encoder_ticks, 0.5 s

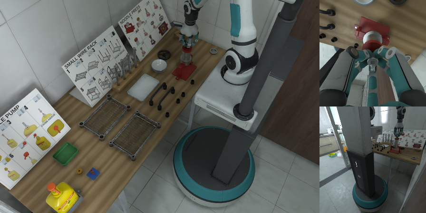R joints 27 17 128 0 35 98, 423 -185 994, 0 0 -100, -57 -82 0, 18, tips 0 -17 146, 16 -6 147, 10 14 146, -10 14 147, -16 -5 146. Torso joints 761. Base. Camera -117 936 2093, 32 -48 -82, -83 -56 1
2356,2242,3501,2048,2446,3160,18,0,-17,146,16,-6,147,10,14,146,-10,14,147,-16,-5,146,761,0,0,2048

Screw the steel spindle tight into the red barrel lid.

2356,2244,3499,2047,2449,3840,3,0,-2,138,-4,3,134,-2,-3,133,3,-5,133,4,-1,133,761,0,0,2048
